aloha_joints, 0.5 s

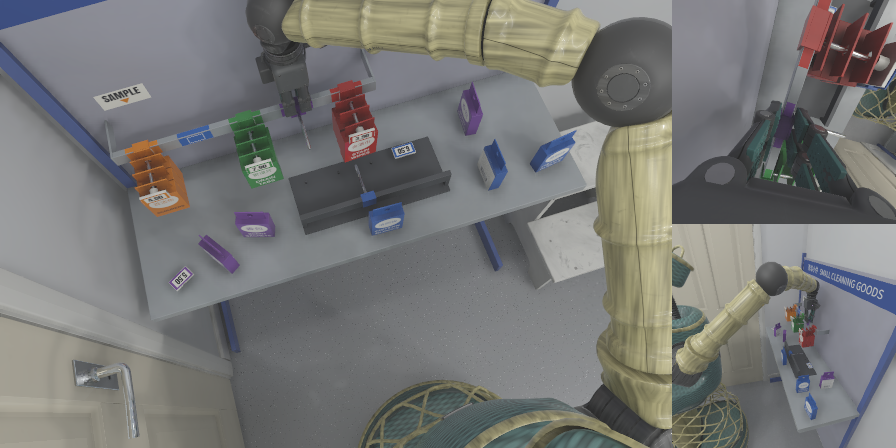R joints 136 8 42 79 145 72 140, 818 14 257, 0 0 -100, -99 15 0, 18. Torso joints 506. Camera 257 143 1115, 33 -10 -94, -43 -90 -5
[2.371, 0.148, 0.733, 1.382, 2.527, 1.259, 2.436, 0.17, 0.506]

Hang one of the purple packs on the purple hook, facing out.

[2.371, 0.149, 0.733, 1.383, 2.527, 1.259, 2.436, 0.32, 0.506]
